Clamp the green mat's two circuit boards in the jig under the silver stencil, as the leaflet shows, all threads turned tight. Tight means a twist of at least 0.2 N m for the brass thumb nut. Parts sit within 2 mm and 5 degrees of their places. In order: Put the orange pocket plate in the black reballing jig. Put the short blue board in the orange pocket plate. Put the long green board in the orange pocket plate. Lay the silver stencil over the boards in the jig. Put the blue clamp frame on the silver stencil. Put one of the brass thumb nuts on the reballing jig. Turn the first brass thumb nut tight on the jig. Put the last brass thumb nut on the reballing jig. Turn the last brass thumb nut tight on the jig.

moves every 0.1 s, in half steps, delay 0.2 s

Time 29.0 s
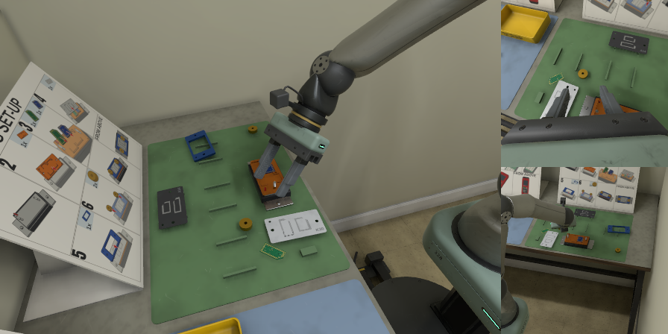C542 R503607350451577459435500576054e603509356

R506528428502466498500
R502524453502476498500
R502516475500488500500
R502506489
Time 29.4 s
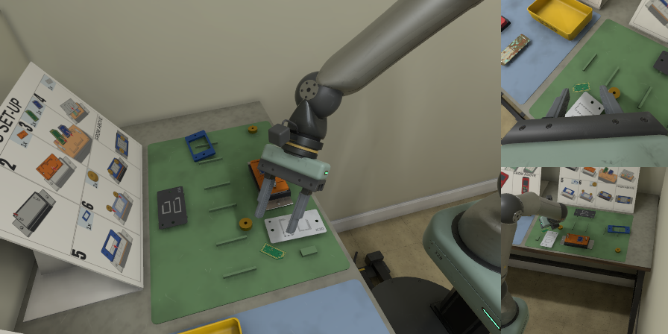C542 R504612332466578448416500555054e597512361

R502502498500498500500
hold
hold
R495508495
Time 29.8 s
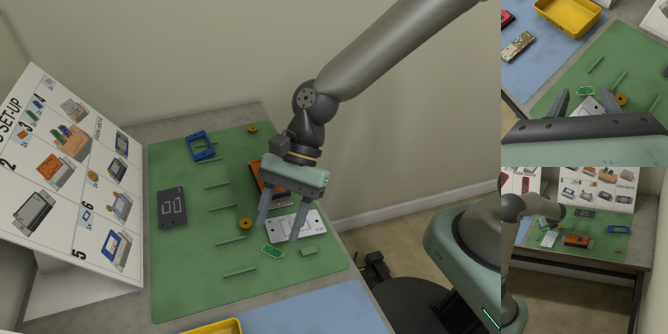C542 R504614330468579447414500551054e595512363

R492520489
R491530483
R491536481
R494532489
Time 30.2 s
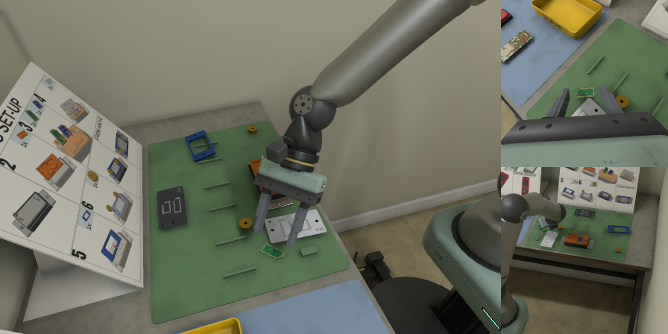C542 R503617329468579447414500551054e593513364

R497524496
R500514498
R500508500
hold
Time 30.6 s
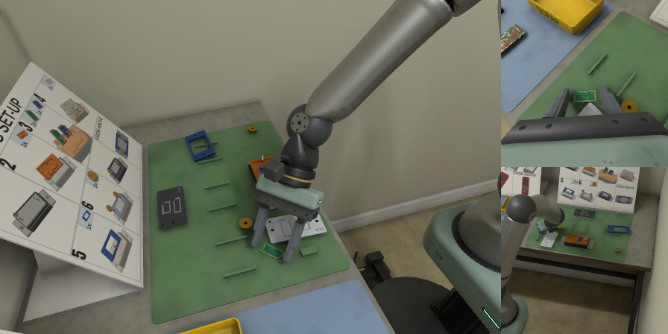C542 R502623327468579447414500551054e587516368

hold
R500500500500500500497
hold
R500500500500500500497
hold
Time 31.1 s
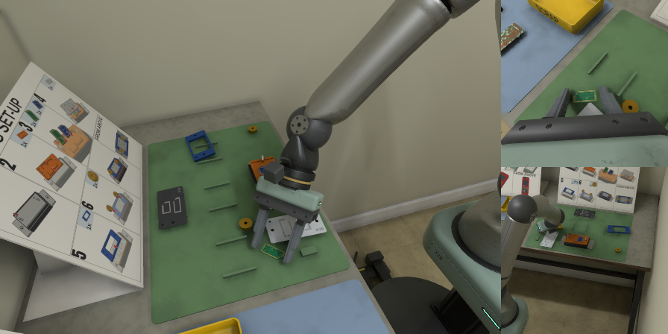C542 R502623327468578447414500551052e587517369

R500500500500500500497
hold
R500500500500500500497
hold
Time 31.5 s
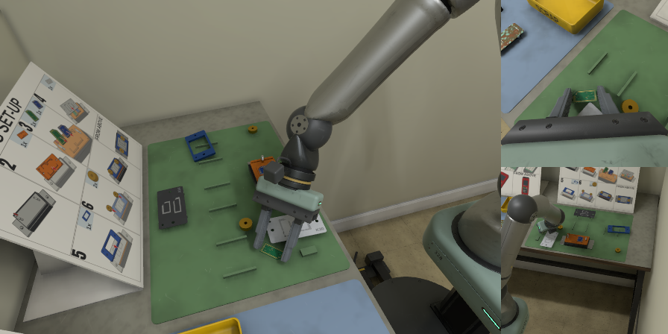C542 R502623327468578447414500551046e587517369

R500500500500500500497
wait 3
R500496498
R500488498
R498472500504494501500
R499456504509486503500
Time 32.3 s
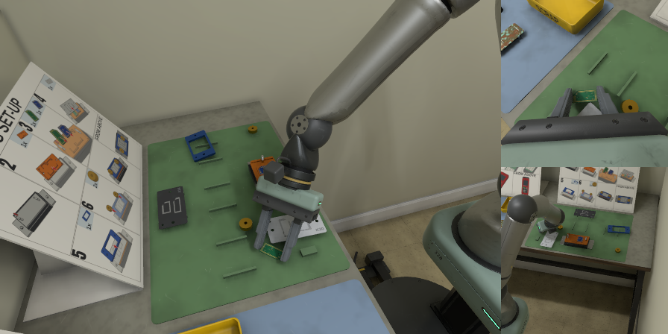C542 R502623327468578447414500551043e587517368

R500446512518464509500
R500444524529442517500
R501452530534430521500e511496494
R501464532534424523500
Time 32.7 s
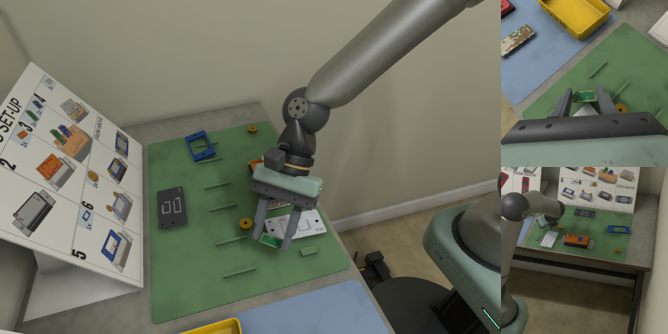C542 R502614328473581449408493538043e591514363

R500476535532422523500
R501484530532422519500
R503490532531422517500
R501492532529420515500
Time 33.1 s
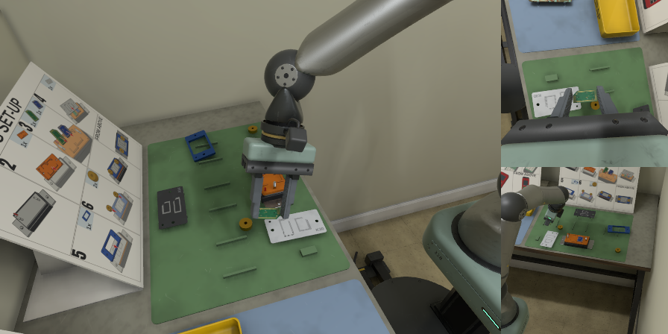C542 R502605335484590459406474478043e593513362

R501494532528420511500e486508515
R501496532530420509500e488506514
R501496532530422507500e489504508
R501496530527422505500e491504506
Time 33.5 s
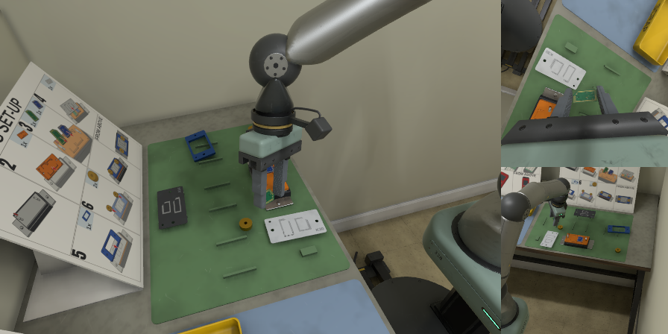C542 R502604342494596474441476423043e590514364

R501498530527422504500e491506506
R503502532528422499500
R501504532528422497500
R501504530528424495500
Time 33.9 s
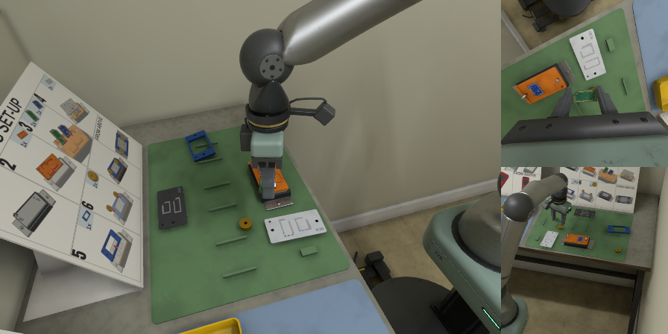C542 R503603349499600494498494400043e588515366

R503506532529424493500
R501508532531424489500
R501508532530426487500e493504505
R501512530530428485500
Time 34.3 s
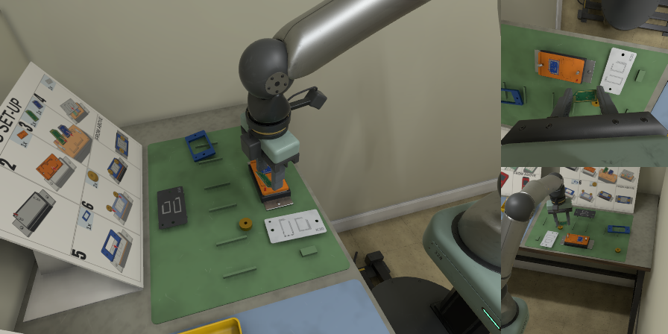C542 R503604356500599516556514418043e587516366

R503514532531430482500
R501516530533430480500
R501518532535432478500
R501522530534438476500e489506506
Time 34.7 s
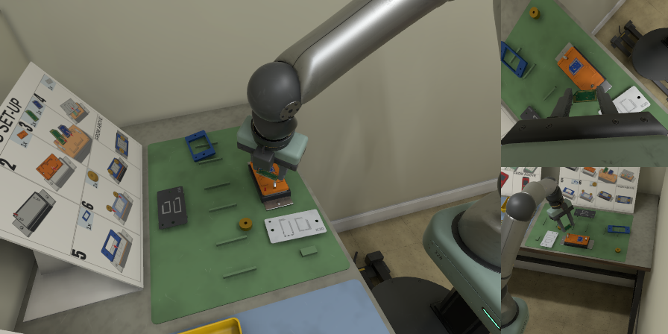C542 R504606364496592538592518465043e585516366

R502526524529450481500
R501528518522462488500
R502524510513478494500
R501518504506494497500
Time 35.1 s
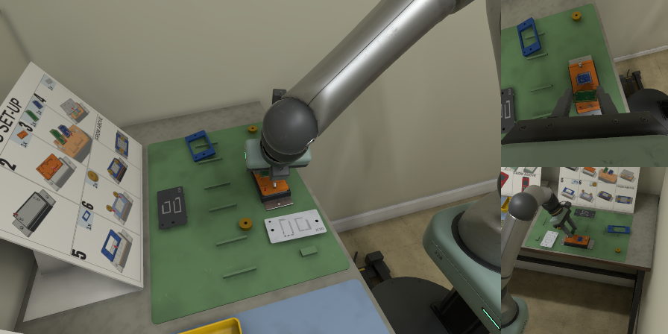C542 R504611370488582556599504515043e583518367

R500508500502500500500
hold
hold
hold
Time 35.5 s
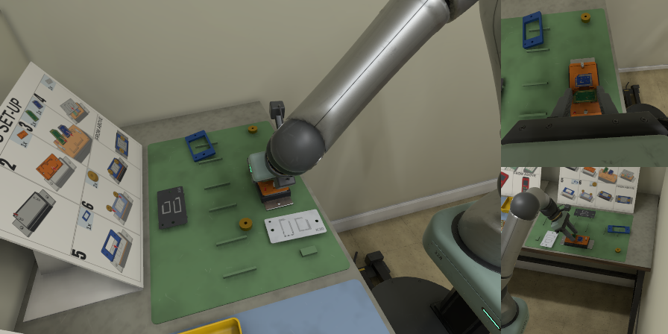C542 R504615372485578560597500525043e581519367

R500500500
R500502500
hold
R500502500500500502500
R500504500
hold
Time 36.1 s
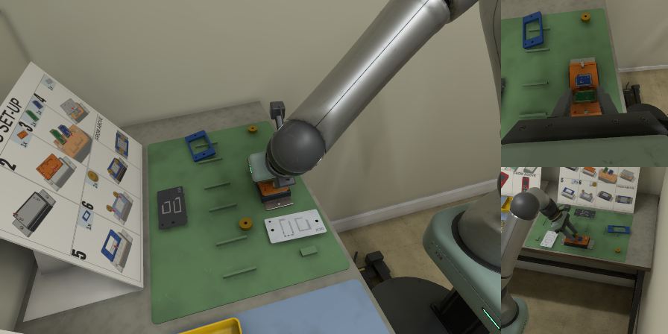C542 R504615371485578560597500525043e581519367

R500504500
R500504500
hold
R500502500
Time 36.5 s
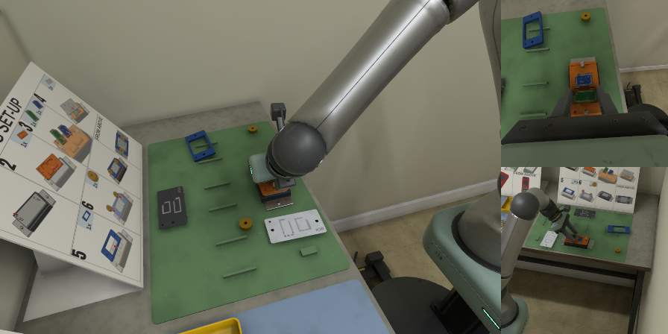C542 R504616371484578560597501525043e581519367

hold
hold
R500502500500500500505
hold
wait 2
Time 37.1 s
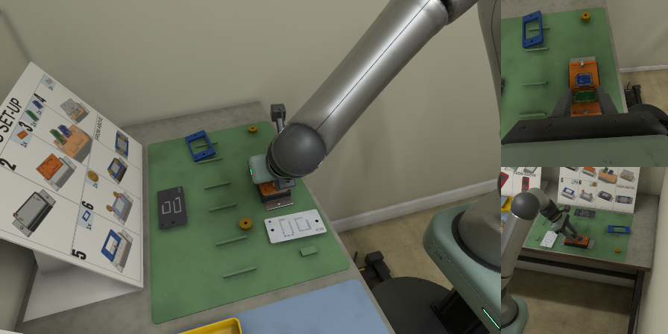C542 R504616371484578561597501525049e581519367

hold
R500498502
hold
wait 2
R500492498
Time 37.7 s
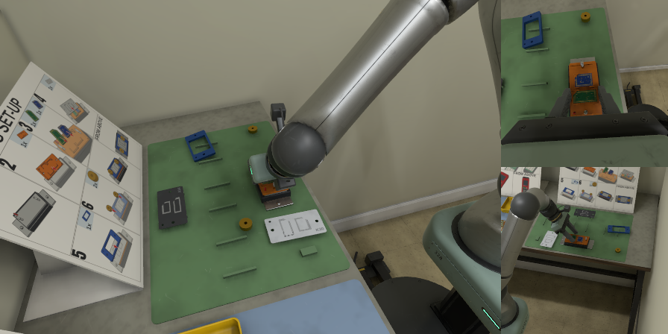C542 R504616372484578561597501525048e581519367

R500484498498496500503
R503474491496486499500
R509470482491474495506
R513474471486460492500e568472482
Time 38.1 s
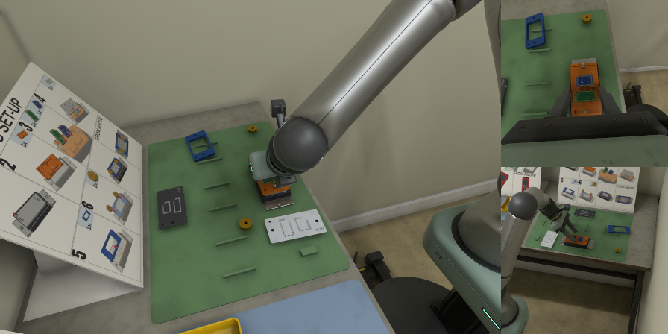C542 R504614371482579559596501527051e583518366

R514482465482448491504e576472479
R516488461480444489500e571476476
R517490459482440487506e560484484
R519496456487434486500e548494506
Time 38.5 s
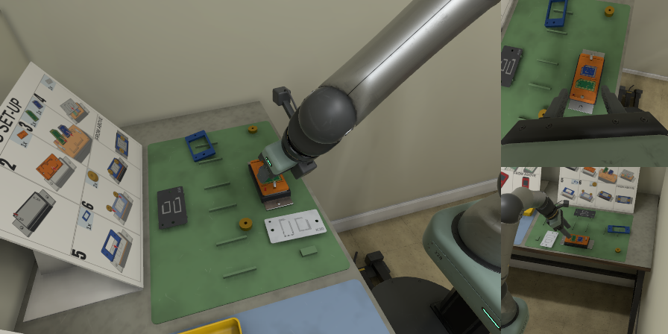C542 R507609364470586542582500558060e597512362

R521500454492430487500e537506549
R520504452495428493500
R522508452497426496500
R522514450500426500500
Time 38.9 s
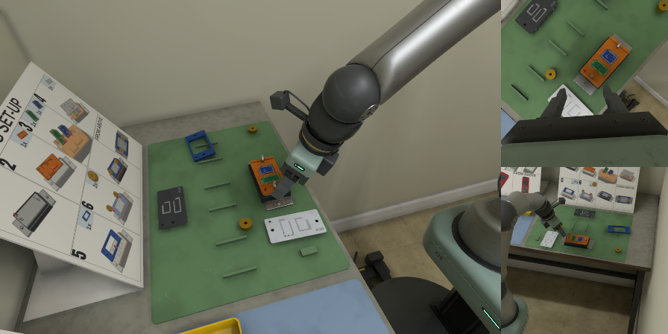C542 R511608354464592517543500590066e608510364

R518520452500430502503
R514520465498448502500
R508516478498470502500e494522536
R504508489500486500500e498508513
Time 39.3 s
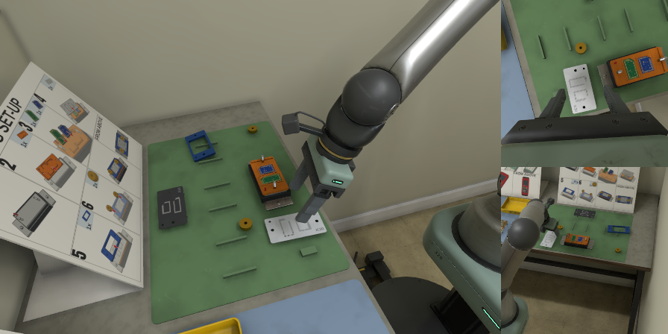C542 R516611344460591496490500600069e610518386

Re499502504
hold
hold
R494510499
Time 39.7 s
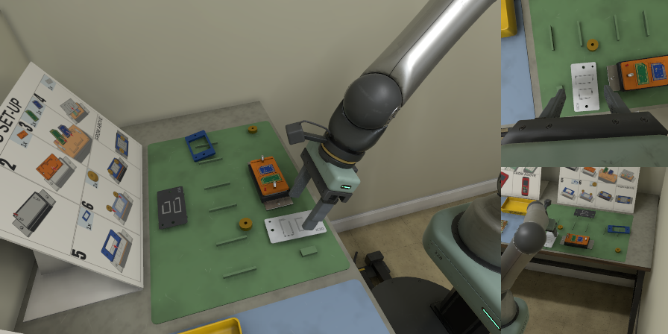C542 R517613342460591492480500598069e609521390

R487520498
R483530497
R481536497
R485532496
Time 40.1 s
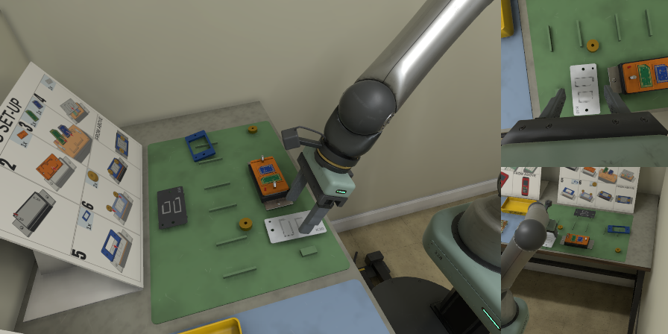C542 R515616342460591492481500598069e607520389

R496522499
R500514500
R500508500
hold
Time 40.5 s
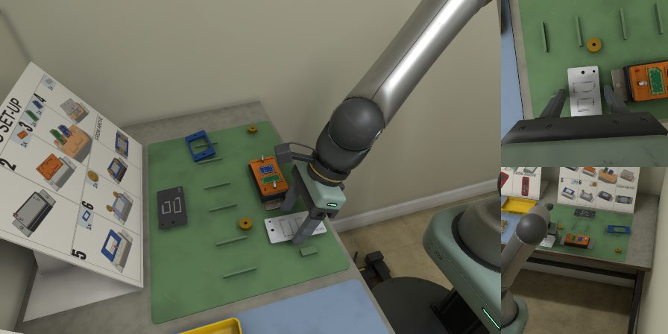C542 R512622341460591492481500598069e601520387

hold
R500500500500500500495
hold
R500500500500500500495
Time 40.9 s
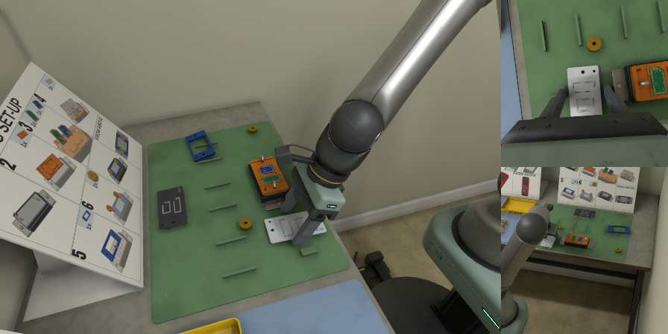C542 R512623341460591492481500598069e600520386

hold
R500500500500500500495
hold
hold
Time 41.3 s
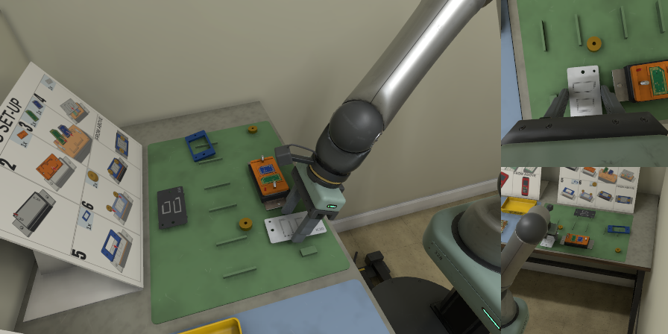C542 R512623341460591492481500598058e600520386

hold
R500494500500500500495
R500486500
R500472500
R500458502500506500500
R499454506500526500500
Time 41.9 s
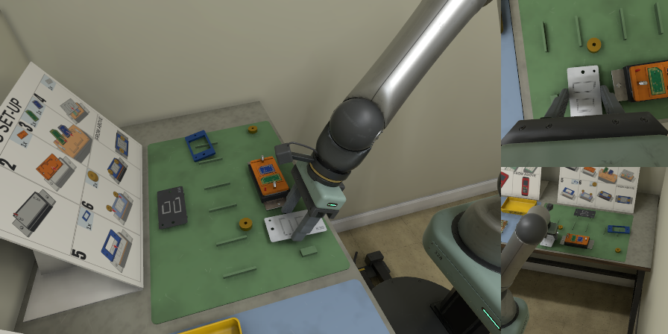C542 R512621341460591492481500598057e601520387

R495458509500546500500
R494466513500562500500e519454399
R495474517500574500500
R495482517500578500500
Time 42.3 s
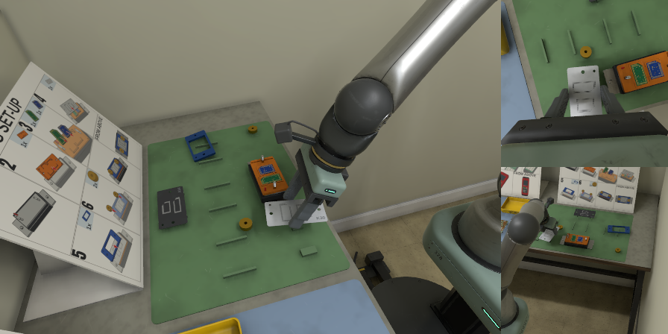C542 R512612342459591500500500600057e606516380

R495486517500578500500e483484412
R497490517502576500500e463502474
R495494519502574500500e449512513
R493496519500576500500e441516522
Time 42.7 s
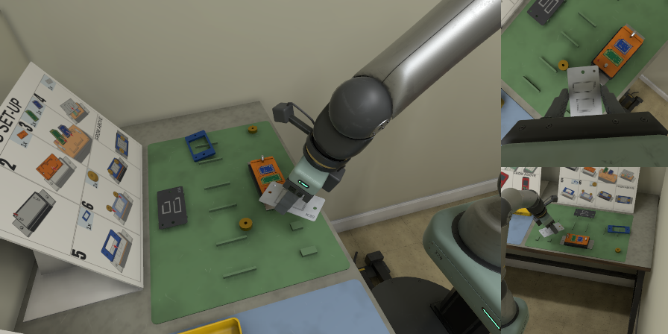C542 R511607346466591522556501583057e606509357

R495496517500578500500e437518521
R495498517500578500500e436522519
R495498517502578500500e438524519
R497498519502578500500e442526516
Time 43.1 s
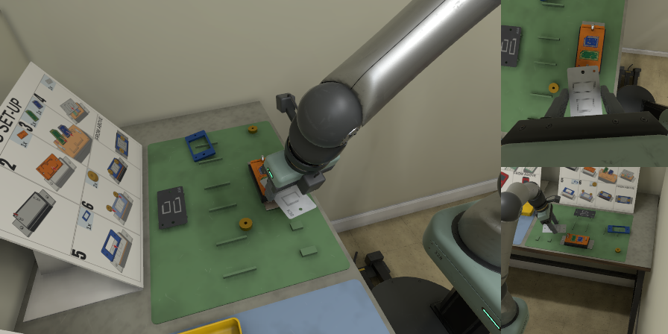C542 R510606350484591537593500538057e594512360

R495500519500578500500
R495500517500578500500
R495500517500576500500
R495500519500576500500
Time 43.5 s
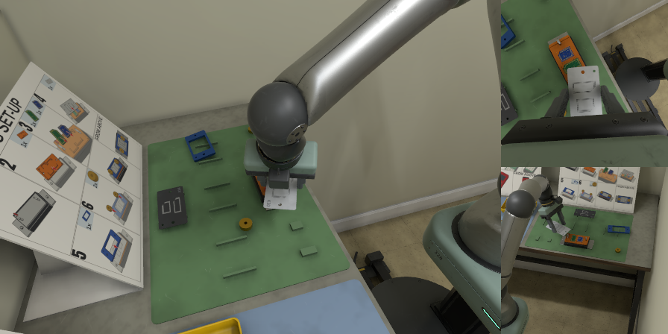C542 R509606354509591540597500478057e581518364

R495500519500578500500
R495502517500578500500e473522521
R497502517500578500500e480520524
R497502519500578500500
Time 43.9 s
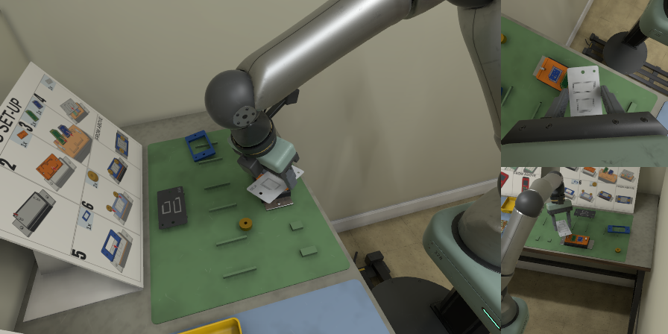C542 R508606358530591528567500426057e572523366

R495502517500578500500
R495504519500578500500
R495504519498576500500
R495504517498576500500
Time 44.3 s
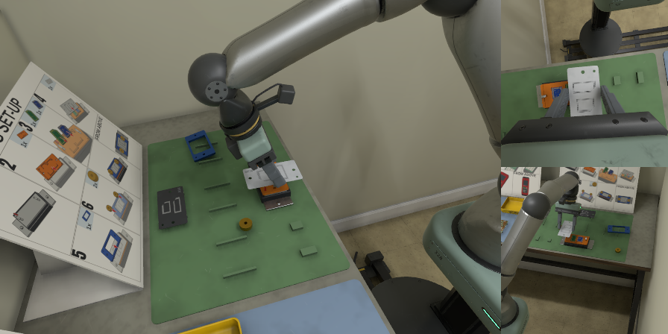C542 R507606362541591506513500401057e569526370

R495506517500578500500e516498520
R495506517500578500500e521494519
R495506517500576500500e526490510
R495508517500576500500e529486505
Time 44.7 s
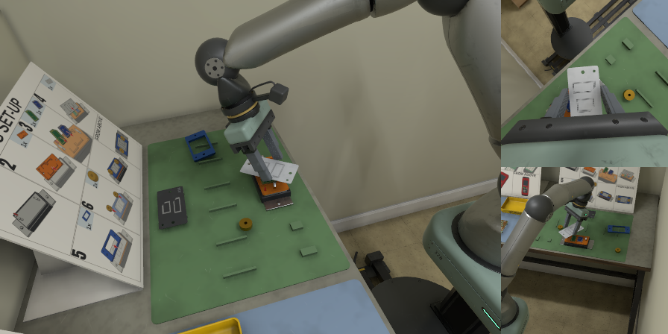C542 R506607366537591481454500411057e570527374

R495510517500576502500e531484503
R496514515500564500500
R498516511500548500500
R499514506500528500500
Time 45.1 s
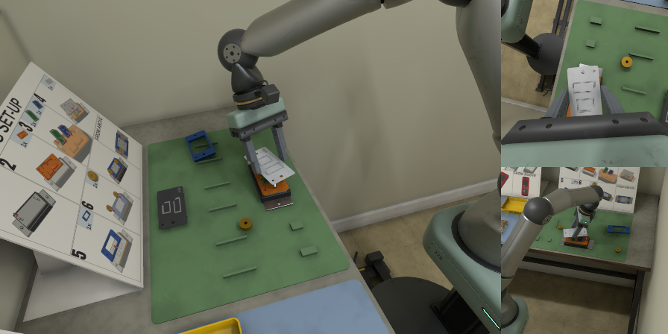C542 R504609370519591464412500453057e576524375

R501510504
hold
R500502500500500500500
hold
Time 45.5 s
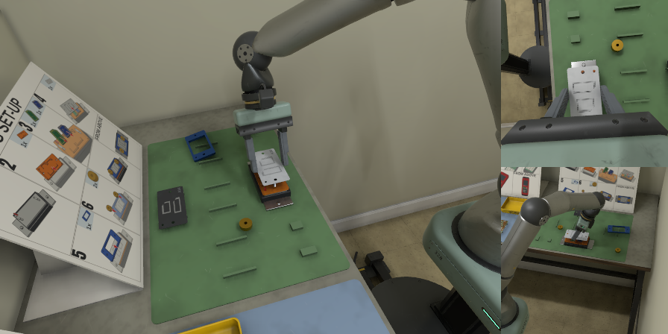C542 R504612372511591460403500475057e579523375

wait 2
R498502500
R498504500
R498504500
R500506500
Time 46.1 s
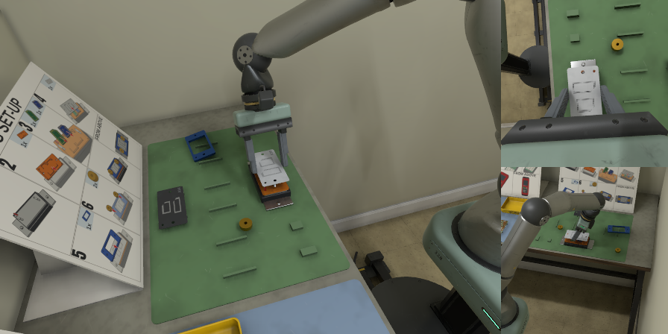C542 R504613372511591460403500475057e578523375

R500508500
R500512500
R500516500
R500516500
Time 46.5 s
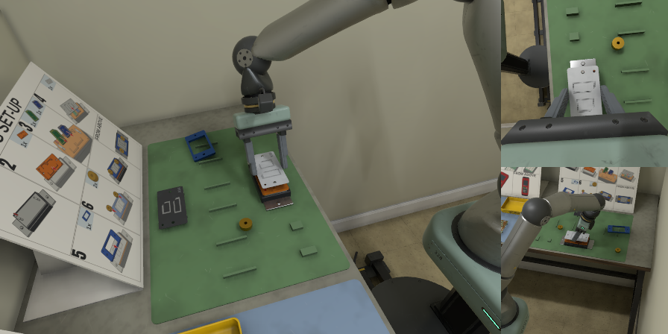C542 R504614372511591460403500475057e578523376

R500512500
R500508500
R500504500
R500502500
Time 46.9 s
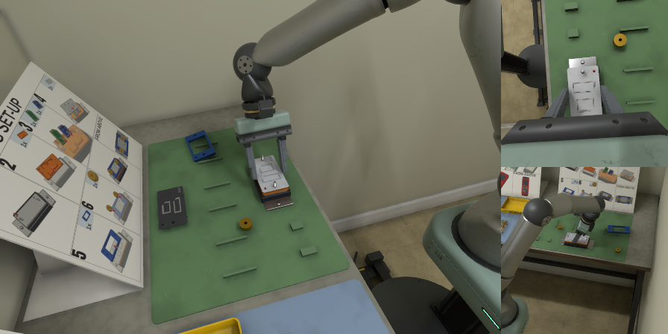C542 R504617372511591460403500475057e577524376

hold
hold
R500500500500502500510
hold
hold
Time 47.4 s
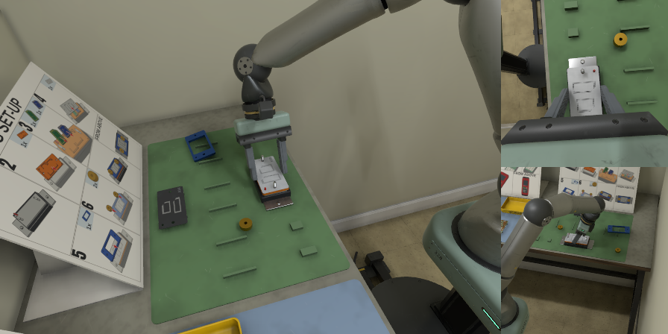C542 R504618372510591460403500475057e577524377

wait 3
R500492500
R500484500500496502500
R495472505503488506500
R486462511504474510500
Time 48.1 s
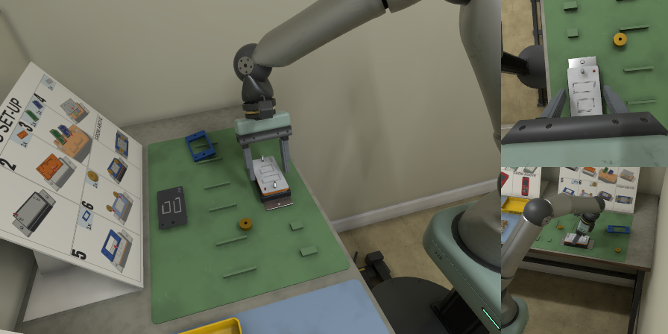C542 R504617372510591460403500476067e577524376

R473462521507452517500
R465468530510432525500
R461476533512424524500e484514515
R461484533514422522500e483518517
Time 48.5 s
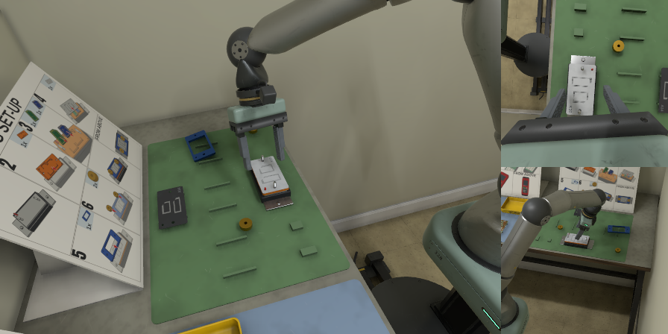C542 R500610374510593466411493455067e577524376

R461492533514418520500
R461494531513418518500
R461498531515420514500
R463502533516420509500
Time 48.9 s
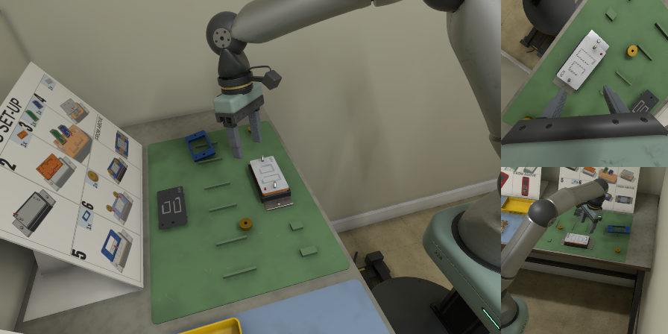C542 R492606382510598481455488411067e573528379

R463502531517418507500
R465502530517420503500
R464500528518420501500e477522506
R464500528520420499500e479520506
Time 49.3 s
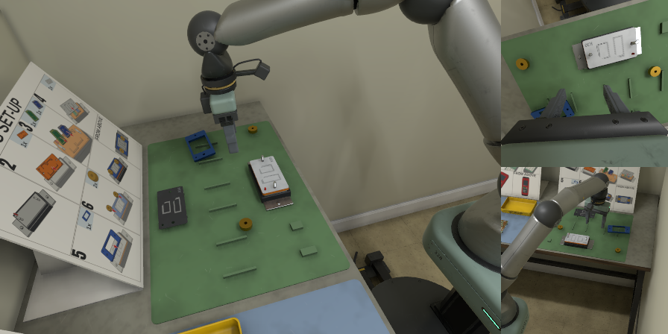C542 R483605389508600499518497402067e567532380

R467500530519422495500
R467504530521422490500
R464508528522422488500
R466510528522424486500
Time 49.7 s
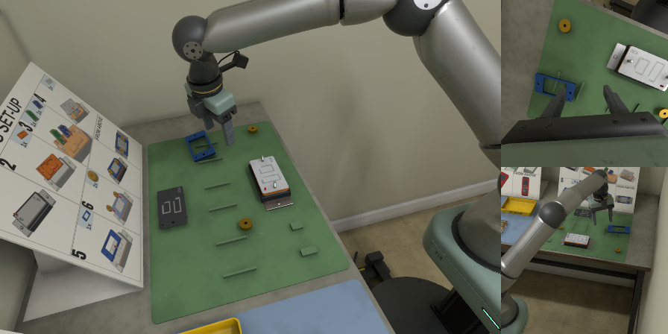C542 R475605396505598517571508431067e562537381

R466514528523426482500
R466516528525426480500
R468520526525428480500e484516503
R472522525525436480500e489516506
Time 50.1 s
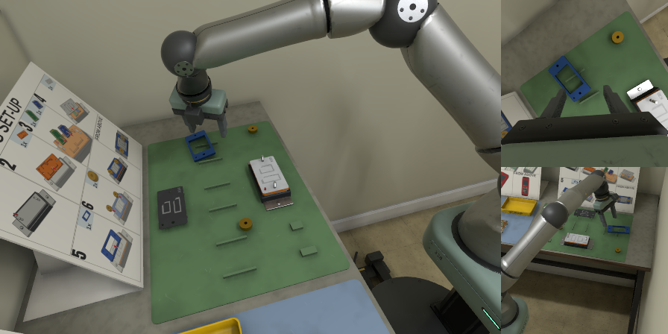C542 R468608402501594535599505484067e557541380

R479516518520452484500
R485510509513472492500
R495502505506488497500
R498502502502496500500
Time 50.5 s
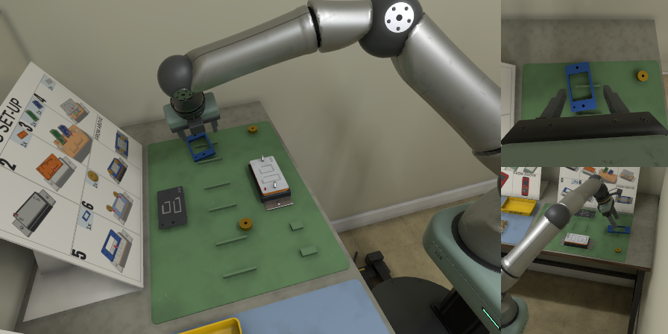C542 R461612407494586550594489531067e554545381

hold
hold
R497508505
R494520511
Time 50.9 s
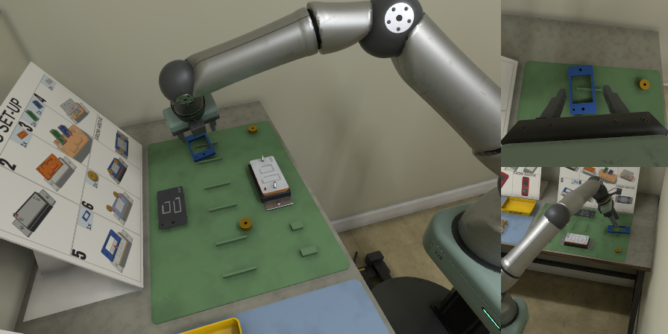C542 R461613408492585552592487536067e554545380

R492532515
R491536518
R494532511
R497524505
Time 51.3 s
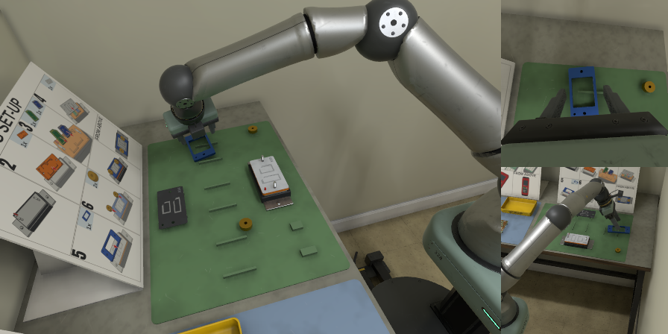C542 R460617410492585552592487536067e552547381

R500514500
R500508500
hold
hold
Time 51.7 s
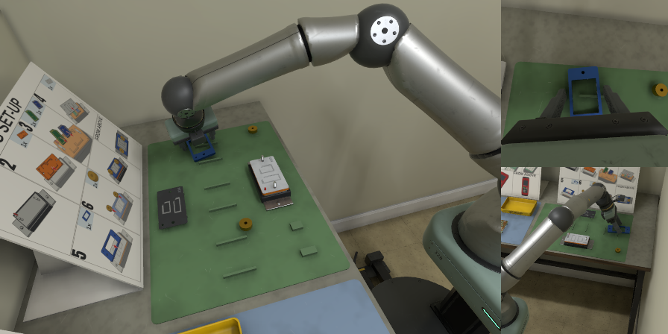C542 R459622412492585552592487536067e551550382

R500500500500500500481
hold
hold
hold
